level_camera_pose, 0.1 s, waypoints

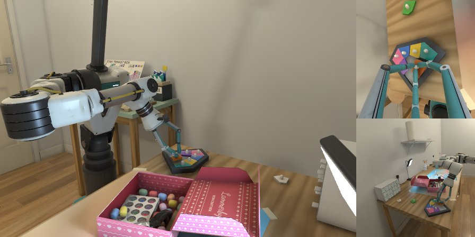R -8 416 918, 51 84 16, -81 54 -25, 8, tips 0 -8 199, 10 5 199, -10 5 198. Camera 462, 0 29 96, 100 1 0
R498604480551584516419554475008t500500500i500500500m500500500

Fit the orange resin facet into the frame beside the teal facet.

R498604479552584514419554478000t500505499i493497498m505496498
